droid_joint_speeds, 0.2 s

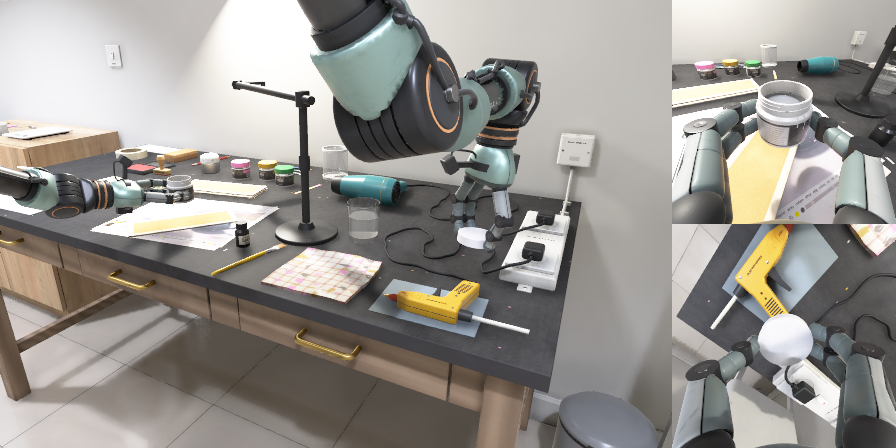R joints 25 17 69 19 -97 -52, 537 -357 115, -4 6 -100, 69 73 2, 49, tips 0 -33 145, 12 34 146, -12 33 146. L joints -7 19 66 -37 33 138, 536 319 89, 93 -33 -17, -33 -94 -1, 50, tips 0 34 145, 12 -34 146, -12 -34 146. Torso joints 826. Camera -186 -492 406, 82 45 -36, 48 -88 0

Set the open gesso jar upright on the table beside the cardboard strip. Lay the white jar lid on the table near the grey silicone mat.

[-0.03, 0.16, -0.15, 0.05, 0.23, 1.06, 0.72, 0.000, 0.000, 0.000, 0.000, 0.000, 0.000, 0.000, 0.000, 0.000, 0.00, -0.18, -0.23, 1.22, -0.24, -1.14, 0.72, 0.000, 0.000, 0.000, 0.000, 0.000, 0.000, 0.000, 0.000, 0.000, 0.000]
